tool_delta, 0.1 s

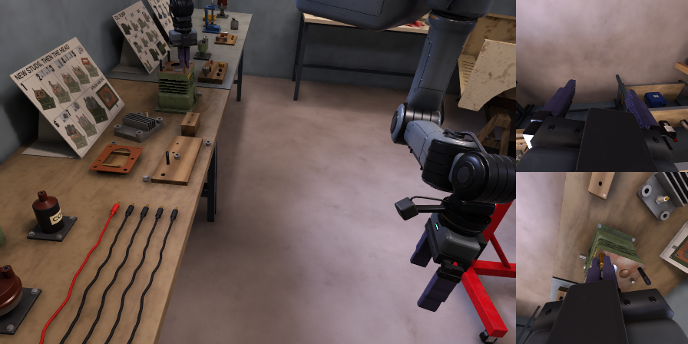R -249 475 1399, 1 100 0, -88 0 -48, 8. L 324 480 408, -11 99 -6, -26 -9 -96, 94. Base. Camera 673, 5 57 82, 100 -8 0

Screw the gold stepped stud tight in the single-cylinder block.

R500500500500500552492 L500500500 B500500500
